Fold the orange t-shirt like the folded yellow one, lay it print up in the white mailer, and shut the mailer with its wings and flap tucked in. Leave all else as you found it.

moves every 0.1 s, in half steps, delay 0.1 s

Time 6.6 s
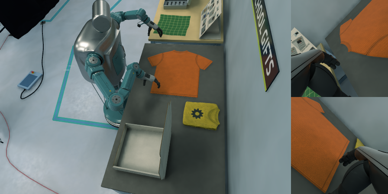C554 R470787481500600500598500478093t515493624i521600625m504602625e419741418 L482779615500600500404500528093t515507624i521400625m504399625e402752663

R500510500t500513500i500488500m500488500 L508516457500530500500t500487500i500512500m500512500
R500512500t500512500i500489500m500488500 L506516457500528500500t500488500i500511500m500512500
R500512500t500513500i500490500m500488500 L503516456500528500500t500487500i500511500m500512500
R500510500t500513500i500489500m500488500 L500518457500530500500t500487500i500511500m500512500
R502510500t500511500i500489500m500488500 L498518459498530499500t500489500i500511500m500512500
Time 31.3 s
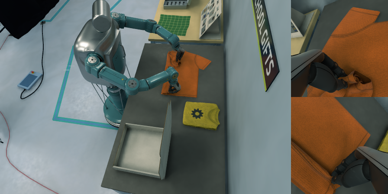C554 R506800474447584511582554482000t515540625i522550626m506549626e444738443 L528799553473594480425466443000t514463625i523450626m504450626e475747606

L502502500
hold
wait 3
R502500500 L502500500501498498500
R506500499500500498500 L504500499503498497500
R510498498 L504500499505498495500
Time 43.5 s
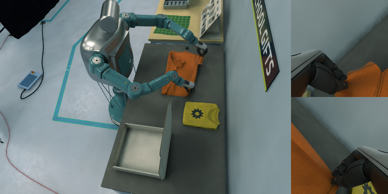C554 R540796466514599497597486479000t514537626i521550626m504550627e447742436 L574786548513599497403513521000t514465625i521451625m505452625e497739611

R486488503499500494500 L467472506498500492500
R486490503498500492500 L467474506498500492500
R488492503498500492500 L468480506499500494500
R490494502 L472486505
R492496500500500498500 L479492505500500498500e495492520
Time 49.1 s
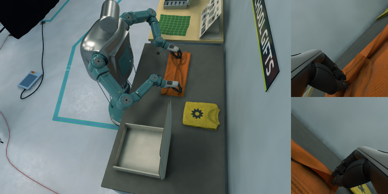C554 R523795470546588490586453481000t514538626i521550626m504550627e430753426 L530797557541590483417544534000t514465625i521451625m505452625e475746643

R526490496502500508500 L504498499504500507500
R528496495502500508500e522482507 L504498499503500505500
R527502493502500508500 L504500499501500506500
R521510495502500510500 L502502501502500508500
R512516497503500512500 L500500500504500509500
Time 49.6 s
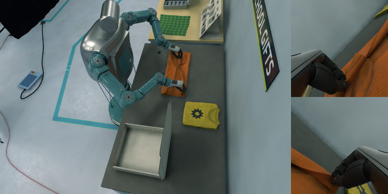C554 R530795469539592491590460481000t514538626i521550626m504550627e435750428 L531797557535593485414538535000t514465625i521451625m505452625e476745642

R500518500502500510500 L500500500504500507500
R492516502501500506500 L498502499501502506500
R490512502501500504500 L498504500501500504500
R492508502
R496506501 L500500500500500502500
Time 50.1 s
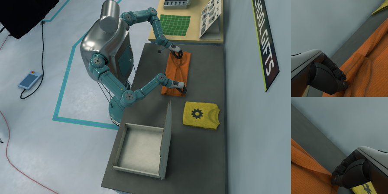C554 R529799469534594493592465480000t514538626i521550626m504550627e436750428 L531798557531594487413533536000t514465625i521451625m505452625e477744642

hold
hold
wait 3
R498500500502500510500t502517494i499491496m501493496 L498502500504500507500t503484495i499510496m500502499
R499500502505500519500t502508497i500499499m500501498 L494502500508500515500t502492497i500501499m499495500
R497500503504500526500t501494498i500514501m500512500 L492500500509500520500t501504499i501487502m499488500
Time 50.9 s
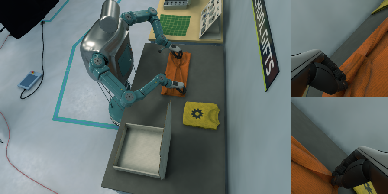C554 R528799469531595493593468480000t514538626i521550626m504550627e436750428 L530798557528595488412531536000t514465625i520451625m505452625e477744641

R490502502505500528500t501486499i499513499m500522501 L488500503510500524500t501511499i501479501m500485500
R488500501507500527500t500484500i499516499m501516499 L486500503511500526500t501512500i500479501m500483501
R486498503507500527500t500490500e517474504 L486498503511500526500t501508500i500486499
R484498504505500528500t500497500 L485498506511500526500i500495498
R483498504505500528500i501502501m500501500 L483498506511500526500i500500499e517482487
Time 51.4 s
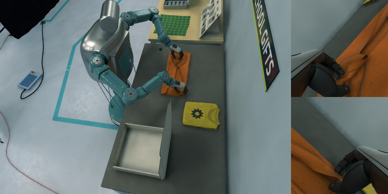C554 R524800470507600499597492479030t515524624i521568625m504569626e440744429 L526798558507600497408508538029t515476624i521430627m504432625e481741639

R481498505506500525500 L483496504510500524500
R479498505506500523500 L482496502510500522500
R481498505505500519500 L482496502507500519500
R481498505504500516500 L484498504506500515500
R480500503502500510500 L484500504504500509500
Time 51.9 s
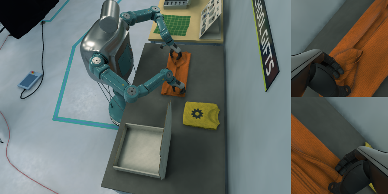C554 R518799471485599503597515479031t515524624i521570626m504570626e443741431 L521797559486599506409485538031t515477624i521430626m504430625e485738636

R478500503500500506500 L483500504503500505500
R477502506 L483500504
R477502506500500502500 L483502504
R478502503 L483502504
R482500502 L482500502
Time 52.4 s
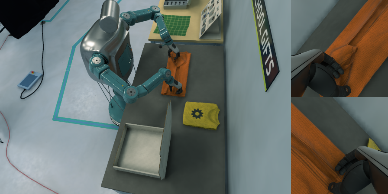C554 R512800473480598504596521479031t515524624i521570626m504570626e442741429 L516797561481598508410479537031t515477624i521430626m504430625e484737637

R484494504 L484494502
R486488503 L484488504
R488476503499500496500 L486476503497500497500
R488466503498500492500 L488464503496500493500
R488454503498500490500e492478483 L490454502496500491500
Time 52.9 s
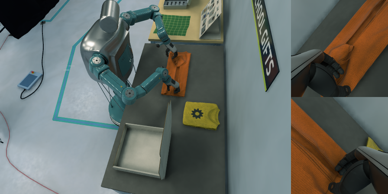C554 R508796474482598504596519479031t515524624i521570626m504570626e439740426 L512794561483598507409482538031t515477624i521430626m504430625e482735640

R488448501497500488500e491474482 L492448502495500489500
R488450503497500486500 L492450502495500487500
R488458503497500488500 L495458503497500488500
R495474503498500492500 L496474501498500492500
hold
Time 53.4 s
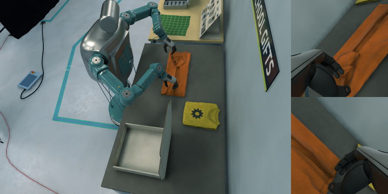C554 R505785474492600502597508479031t515524624i521570626m504570626e437736422 L510782562493600503408492538031t515477624i521430626m504430625e481732643

L500500500
hold
B499500499
B497502489
B494505472
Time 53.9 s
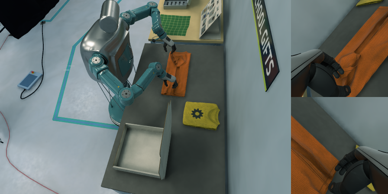C554 R505783474493600501597507478031t515524624i521570626m504570626e437735422 L510781561494600503408493538031t515477624i521430626m504430625e480731643

R498500499 B491508455
B489510448
B489509451
B492506463
B496503482
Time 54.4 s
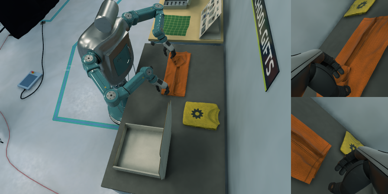C554 R489783461494600502592507462031t515524624i521570626m504570626e414735422 L508781547494600504416493553031t515477624i521430626m504430625e492731633

hold
hold
hold
hold
R502500500500492500500t500499500i500501500m500501500 L504500483500506500500t500502501i500498500m500498500
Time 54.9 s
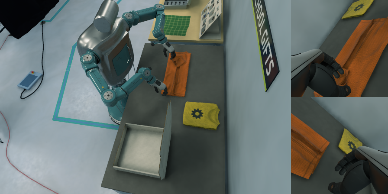C554 R487783460494600502592507461031t515524624i521570626m504570626e410735422 L508781546495600504417493555031t515477624i521430626m504430625e495731631

R502502501500482498500t500493500i500506500m500507500 L507500461500514498500t500507501i500492500m500492500
R504504499500472498500i500507500 L508500442498522499500t500507500
R504504501501466498500m500505500 L510502434498526499500
R505504503501464496500 L513502429498530499500
R505506505501464496500 L513504429498530499500
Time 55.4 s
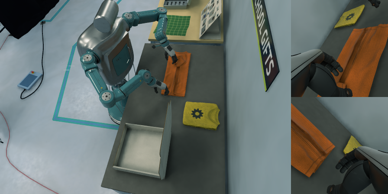C554 R488784460495600501598505482045t515517624i522577626m504577626e408735421 L510781533496600504427495568046t515484624i521423626m504423625e499734623

R506506507501464496500t500499500 L514504431497528497500
R504506507501466496500 L512504433495528497500
R504506507500464498500 L512504433496530499500
R504506509500464498500 L513504435498530499500
R504506509501464496500e500492498 L515504436497528497500
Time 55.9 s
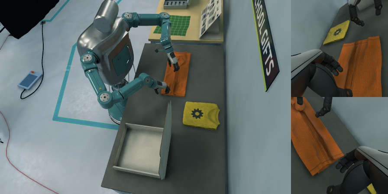C554 R489786462498600500599502515046t515517624i522577626m504577626e405735419 L514782514498600502449497586046t515484624i521422626m504422625e503738609

R502508510501464496500 L514506439495528497500
R502508510501464498500 L514506441496528499500
R503510512500464500500 L515508443498526499500e508496449
R503510514500464500500 L515510443500524498500
R502508516500462500500 L515512443500522500500
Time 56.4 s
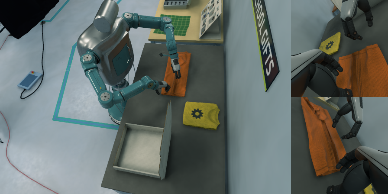C554 R490788466500600500587500550046t515516624i522577626m504577626e406735420 L518785496500600500474500597046t515484624i521422626m504422625e506738592

R502510518500462500500 L515514445498522500500
R503512520500464500500 L518516446498524500500
R503512522500464500500 L516518447500524500500
R504512524500464500500 L516518449500522498500
R504514526500464500500 L517520451500522498500
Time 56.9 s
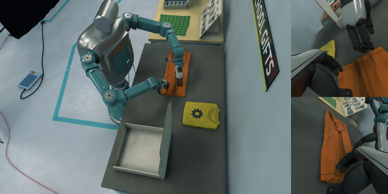C554 R491791471500600500567500574046t515516624i522577626m504577626e411737423 L522789483499600500493500600046t515484624i521422626m504422625e505739578

R502514526500464500500 L517522452500522500500
R502512524500468500500 L514522457500520500500
R501512520500472500500 L514520464500518498500
R500510518500478500500 L510514475500514498500
R501506512500486500500e513498509 L506510484500510498500
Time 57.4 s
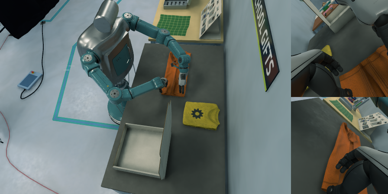C554 R492794477500600500543500591046t515516624i522577626m504577626e417740429 L526794472499600500512500599046t515484624i521422626m504422625e499740559

R501502506500494500500 L504504493
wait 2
R500500500
hold
R500504500 L500504500
R502510500500498500500 L500510500
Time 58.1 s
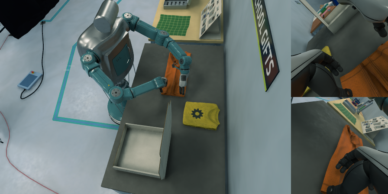C554 R492795478500600500538500592046t515516624i522577626m504577626e419740430 L526795471500600500515500599046t515484624i521422626m504422625e497739555

R502516501 L502516500498500500500
R504518501502498500500 L502518500
R504520501502498500500 L500520502
R504520501501496498500 L500520502
R502518501 L502518501498500500500
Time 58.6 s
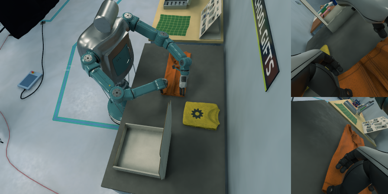C554 R493799478500600501537499593046t515516624i522577626m504577626e420743432 L527799471500600499515501599046t515484624i521422626m504422625e496741554

R502514501 L502514500
R502512501 L500512500
R502508501500498500500 L500508500
R502504500
hold
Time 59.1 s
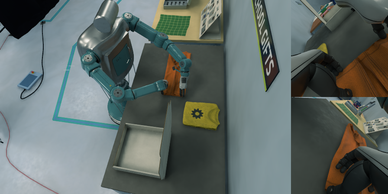C554 R493802479501600502535498594046t515516624i522577626m504577625e421744433 L527802471500600498515502599046t515484624i521422626m504423625e495742553

hold
R500502502t500503500i499496500m500497500 L501504504t500497500i500503500m500503500
R501502506t500505500i500494500m500495500 L501504506t500495500i500505500m500505500
R504502509t500505500i500494500m500495500 L502504508t500495500i500505500m500505500
R504502507t500505500i500494500m500495500 L500504508t500496500i500505500m500505500
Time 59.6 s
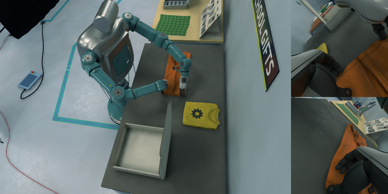C554 R494802480501600502535498594039t515519624i521573626m504573625e421744434 L527802471500600498515502599040t515481624i521426626m504426625e495743554

R504502507t500504500i500494500m500495500 L500504508t500496500i500505500m500505500
R504502507t500504500i500493500m500495500 L502504508t500496500i500506500m500505500
R504502507t500504500i500493500m500495500 L502504508t500497500i500506500m500505500
R502502508t500505500i500493499m500496500 L502502508t500497500i500506500m500505500
R502502508t500505500i500493499m500496500 L502504508t500497500i500506500m500505500
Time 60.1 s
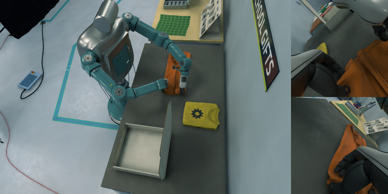C554 R495802482501600502535498594023t515526625i521563626m505564625e422744435 L527802473500600498515502599025t515475624i521435626m504434625e496744557

R504502507t500505500i500494500m500496501 L502504508t500497500i500506500m500505500
R504502507t500505500i500495500m500496501 L502502508t500497500i500506499m500505500
R504502507t500505500i500495500m500496500 L502504508t500497500i500506499m500505500
R504502507t500506500i500494500m500495500 L502504508t500496500i500506500m500505500
R504502507t500506500i500494500m500495500 L502504508m500504500
